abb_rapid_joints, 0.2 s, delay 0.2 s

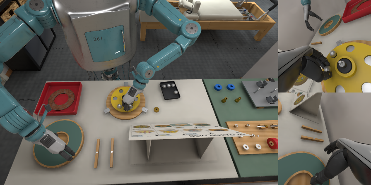R joints 70 61 -76 89 79 -51 -3, 536 -335 88, -9 -5 -99, 87 49 -10, 89, tips 15 -5 124, 21 99 126, 4 99 125. L joints 82 29 -103 105 54 -41 31, 435 7 57, 0 0 -100, -51 86 0, 18, tips 15 -30 125, 24 -61 125, 6 -63 126. Torso joints 347. Base. Camera 789 -115 736, -50 25 -83, 40 92 3
T_ROB_R: MoveAbsJ [70.1,60.6,-75.7,88.5,79.3,-50.7,-2.5], vmax, fine, tool0;
T_ROB_R: g_MoveTo 89.0;
T_ROB_R: Set_thumb [15.1,-5.2,124.4];
T_ROB_R: Set_index [21.1,99.1,125.7];
T_ROB_R: Set_middle [4.1,98.7,125.1];
T_ROB_L: MoveAbsJ [82.0,29.0,-103.3,105.4,53.8,-41.0,31.3], vmax, fine, tool0;
T_ROB_L: g_MoveTo 17.6;
T_ROB_L: Set_thumb [15.2,-29.6,124.6];
T_ROB_L: Set_index [24.2,-61.5,125.4];
T_ROB_L: Set_middle [6.3,-63.0,125.7];
Set_torso [347.2];
Set_base [0.0,0.0,0.0];

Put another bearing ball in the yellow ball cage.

T_ROB_R: MoveAbsJ [70.1,60.6,-75.7,88.7,79.2,-50.7,-2.4], vmax, fine, tool0;
T_ROB_R: Set_thumb [15.2,-5.1,124.5];
T_ROB_R: Set_middle [4.1,99.1,125.9];
T_ROB_L: MoveAbsJ [86.0,22.3,-106.8,92.6,92.5,-34.1,-20.4], vmax, fine, tool0;
T_ROB_L: g_MoveTo 2.9;
T_ROB_L: Set_thumb [15.9,-39.1,121.9];
T_ROB_L: Set_index [23.2,-58.7,124.2];
T_ROB_L: Set_middle [6.1,-56.7,123.4];
Set_base [0.0,0.1,0.0];
